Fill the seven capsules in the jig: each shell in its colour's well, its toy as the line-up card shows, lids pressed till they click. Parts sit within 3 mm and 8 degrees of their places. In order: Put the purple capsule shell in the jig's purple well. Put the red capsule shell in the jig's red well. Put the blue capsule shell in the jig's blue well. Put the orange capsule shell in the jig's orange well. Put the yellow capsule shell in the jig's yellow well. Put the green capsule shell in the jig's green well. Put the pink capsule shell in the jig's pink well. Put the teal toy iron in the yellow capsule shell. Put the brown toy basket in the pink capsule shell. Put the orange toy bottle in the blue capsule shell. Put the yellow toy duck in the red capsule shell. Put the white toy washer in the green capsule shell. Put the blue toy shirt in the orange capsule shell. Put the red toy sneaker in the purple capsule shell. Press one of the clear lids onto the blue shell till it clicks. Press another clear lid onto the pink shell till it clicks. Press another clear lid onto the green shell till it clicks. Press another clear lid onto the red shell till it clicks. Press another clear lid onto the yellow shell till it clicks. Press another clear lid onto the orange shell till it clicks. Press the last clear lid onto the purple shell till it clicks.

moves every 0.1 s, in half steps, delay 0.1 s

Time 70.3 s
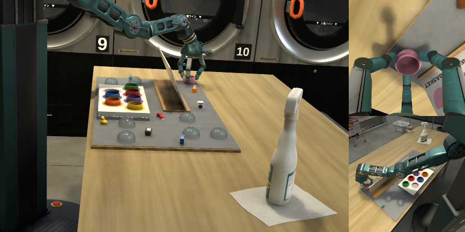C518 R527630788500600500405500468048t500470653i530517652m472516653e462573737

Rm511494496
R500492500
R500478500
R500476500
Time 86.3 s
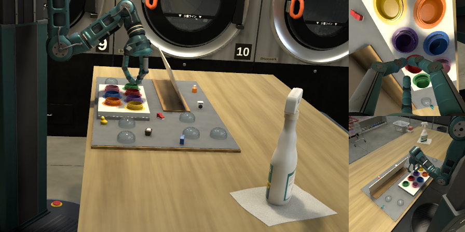C518 R475613687499600501431499572025t500492652i510506653m464521652e408589688

R511512399498516499500
R509516417498514499500
R510514441498510499500
R507508469
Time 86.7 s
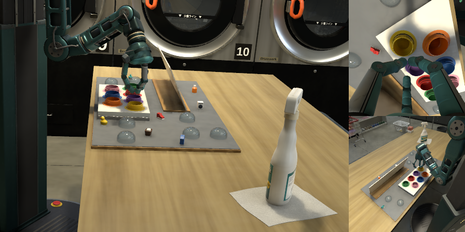C518 R477616668500600501439499579025t500492652i510506653m464521652e408589688

hold
hold
hold
R499494521t500489500i508504499m515491500
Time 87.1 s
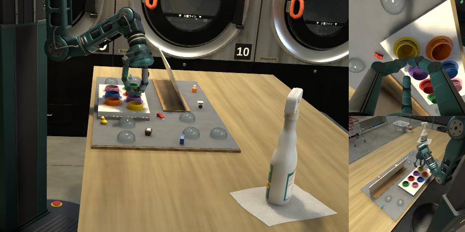C518 R478616665500600500440500580025t500492652i510506653m464521652e409589688

R497488545500498500500t500482500i513507499m514492500
R495490576500494500500t500480500i516509499m508496500
R492498595500490500500
R491502606500490500500i506504500
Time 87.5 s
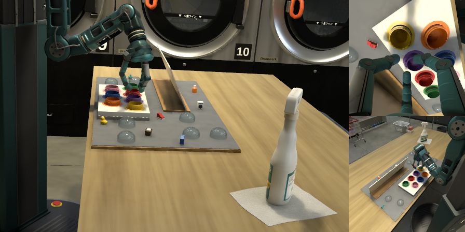C518 R477615674500600500438500579034t500475652i520512652m475514652e408589688

R490502608502490501500
R492504607502488501500
R491506606502486501500
R491506606502486501500
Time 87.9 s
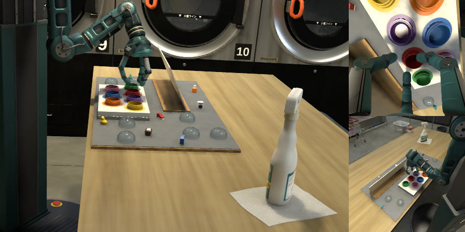C518 R475615700500600499431501572044t500470652i526515652m474515652e409589688

R490506608502486501500
R488506607502486501500
R488508607502484501500
R488508607502484501500
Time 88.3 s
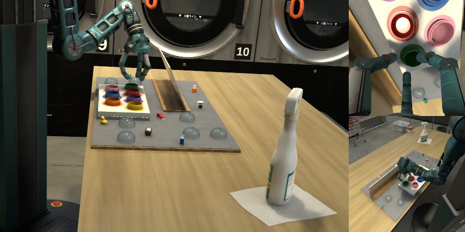C518 R473617720500600499425501566044t500470652i526515652m474515652e415588694

R486508606502484501500
R484508605502482501500
R484508605502480501500
R484508605502480501500
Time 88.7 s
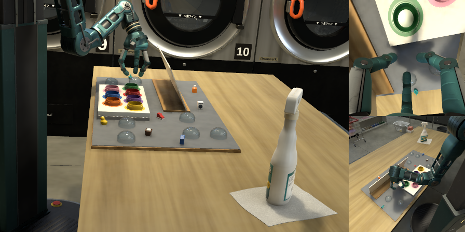C518 R470619746500600499416500554044t500470652i526515652m474515652e420586704

R484510605502480501500
R483510604503480499500
R483510604503478499500
R484510605502476501500
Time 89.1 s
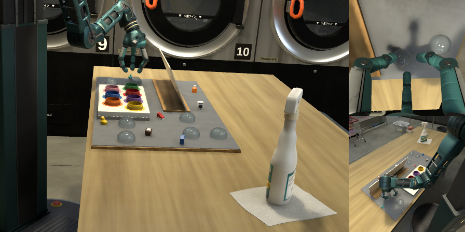C518 R467621766500600499410500543044t500470652i526515652m474515652e422582717

R487510601502478501500
R491510583503482499500
R496508558501486498500
R499504530
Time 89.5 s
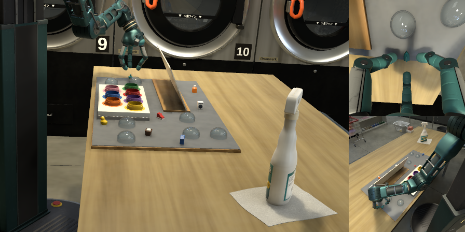C518 R464623788500600499404500526044t500470652i526515652m474515652e424576731

R499500509502498501500
hold
hold
hold
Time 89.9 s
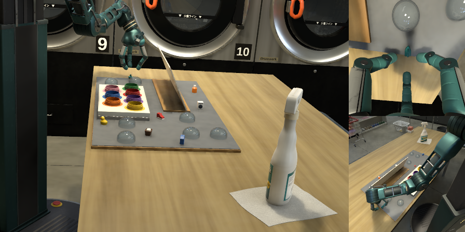C518 R464623791500600500403500524044t500470652i526515652m474515652e424574733

hold
Rt500509501i494497501
hold
Rt500510500i494497501
Rt500508499i493496500
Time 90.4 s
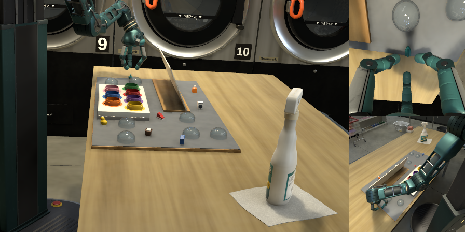C518 R464623791500600500403500524035t500477653i522513653m474515652e424574733

Ri493496499
hold
hold
hold
